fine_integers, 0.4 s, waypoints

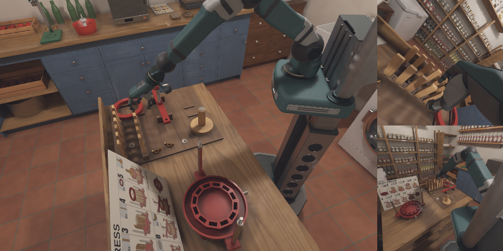R 706 252 187, 16 -4 -99, 88 46 12, 35, tips 15 10 124, 16 75 125, 6 44 74. Base. Camera 330 876 774, 18 -68 -71, -98 -21 -5
70633,25219,18703,15623,25456,779,3493,1531,960,12418,1559,7548,12534,608,4359,7417,0,0,0

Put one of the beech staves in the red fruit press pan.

80109,23408,19154,14723,24946,369,1629,1626,2750,12235,1664,5866,12239,609,4355,7113,1,0,-2
